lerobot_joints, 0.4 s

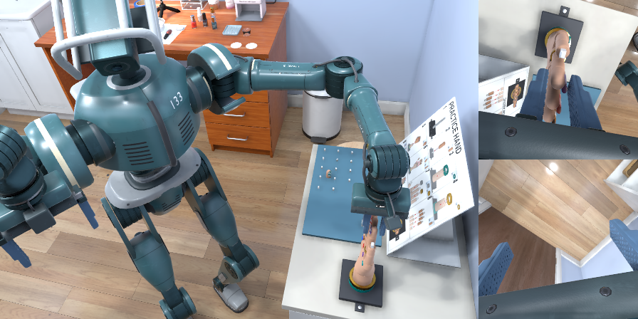R joints -6 125 39 117 -45 98 -136, 306 -282 490, 0 0 -100, 0 100 0, 110. L joints 94 44 -91 79 -88 91 -15, 548 273 274, 2 0 -100, -77 -64 -1, 24. Torso joints 404. Base. Camera 837 -217 1036, -61 36 -70, 59 80 -10
{"right_j1.pos": -5.7, "right_j2.pos": 124.6, "right_j3.pos": 38.9, "right_j4.pos": 116.6, "right_j5.pos": -44.9, "right_j6.pos": 97.9, "right_j7.pos": -136.0, "right_grip.pos": 100, "left_j1.pos": 93.5, "left_j2.pos": 43.7, "left_j3.pos": -91.3, "left_j4.pos": 78.8, "left_j5.pos": -88.3, "left_j6.pos": 90.9, "left_j7.pos": -15.3, "left_grip.pos": 21, "t1.pos": 403.6, "forward.pos": 0.0, "left.pos": 0.0, "turn_left.pos": 0.0}

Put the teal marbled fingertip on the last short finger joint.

{"right_j1.pos": -5.7, "right_j2.pos": 124.7, "right_j3.pos": 39.0, "right_j4.pos": 116.6, "right_j5.pos": -44.8, "right_j6.pos": 97.8, "right_j7.pos": -135.9, "right_grip.pos": 100, "left_j1.pos": 98.2, "left_j2.pos": 50.3, "left_j3.pos": -89.3, "left_j4.pos": 86.7, "left_j5.pos": -86.0, "left_j6.pos": 96.7, "left_j7.pos": 2.2, "left_grip.pos": 21, "t1.pos": 403.6, "forward.pos": 0.0, "left.pos": 0.0, "turn_left.pos": 0.0}
